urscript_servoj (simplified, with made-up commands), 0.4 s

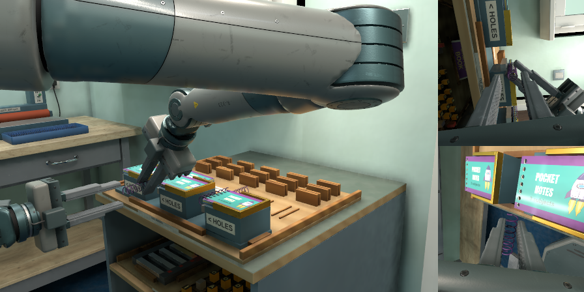R joints 83 31 -104 118 -104 34 -90, 487 74 83, 0 69 -73, 0 -73 -69, 20. L joints -1 26 -74 133 -80 -78 166, 410 78 76, 100 0 0, 0 7 100, 34. Torso joints 710. Base. Camera 44 -651 360, 66 71 -23, 73 -68 -3
right: servoj([1.4542, 0.5346, -1.8182, 2.0646, -1.8101, 0.5931, -1.5694])
right: rq_move(216)
left: servoj([-0.0189, 0.4535, -1.2829, 2.3213, -1.3912, -1.3577, 2.8979])
left: rq_move(187)
set_torso([0.710])
set_base([0.000, 0.000, 0.0000])

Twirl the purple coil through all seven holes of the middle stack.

right: servoj([1.4528, 0.5340, -1.8189, 2.0628, -1.8125, 0.5935, -1.5697])
right: rq_move(219)
left: servoj([-0.0033, 0.4509, -1.2692, 2.3201, -1.3662, -1.3525, 2.8908])
set_base([0.000, 0.000, 0.0004])
